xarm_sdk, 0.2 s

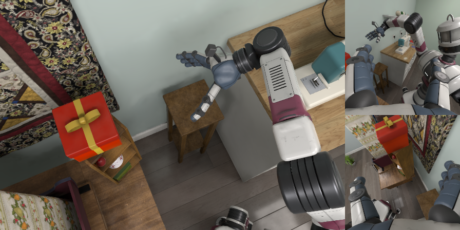R 555 -379 568, 69 49 -54, 49 -86 -15, 126, tips 0 -92 134, 23 90 136, 0 90 136, -23 90 136. L 430 104 707, -32 -94 -11, -95 32 3, 126, tips 0 76 145, 23 -74 147, 0 -74 147, -23 -74 147. Camera 464 -55 1278, 13 -31 -94, -92 -38 0
right.set_servo_cartesian([554.9, -379.1, 568.0, -164.4, -56.1, 16.6])
right.set_gripper_position(850)
right.move_thumb(0.0, -92.5, 134.2)
right.move_index(23.0, 90.5, 135.8)
right.move_middle(0.0, 90.5, 135.8)
right.move_ring(-23.0, 90.5, 135.8)
left.set_servo_cartesian([429.9, 103.5, 706.8, 165.4, -83.2, -93.8])
left.set_gripper_position(850)
left.move_thumb(0.0, 75.7, 144.9)
left.move_index(23.0, -74.1, 146.5)
left.move_middle(0.0, -74.1, 146.5)
left.move_ring(-23.0, -74.1, 146.5)

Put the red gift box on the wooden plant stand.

right.set_servo_cartesian([599.5, -354.5, 545.7, -169.1, -62.1, 25.7])
right.move_thumb(0.0, -92.7, 134.1)
right.move_index(23.0, 90.7, 136.4)
right.move_middle(0.0, 90.7, 136.4)
right.move_ring(-23.0, 90.7, 136.4)
left.set_servo_cartesian([430.2, 103.4, 707.0, 165.5, -83.2, -94.0])
